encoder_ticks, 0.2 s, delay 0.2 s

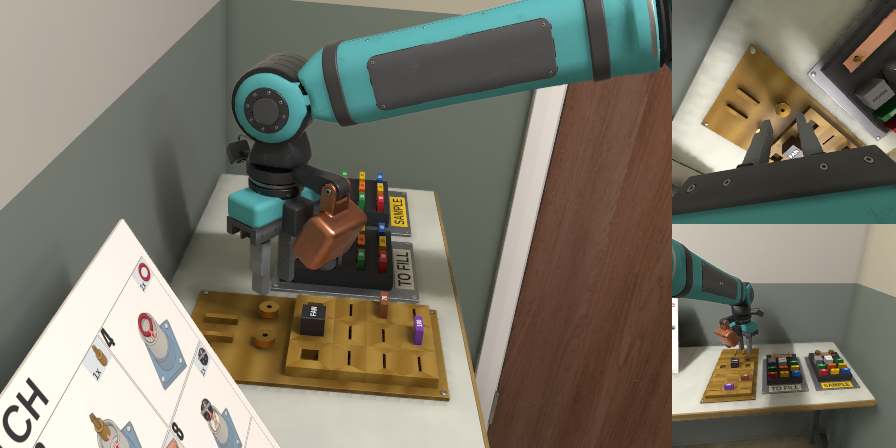R joints 30 -1 111 0 70 -155, 553 -285 66, 0 0 -100, -82 -58 0, 33. Camera 710 424 521, -27 -84 -46, -96 27 7
2390,2037,3309,2047,2845,282,33

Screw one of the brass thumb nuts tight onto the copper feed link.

2391,2054,3337,2047,2800,281,33
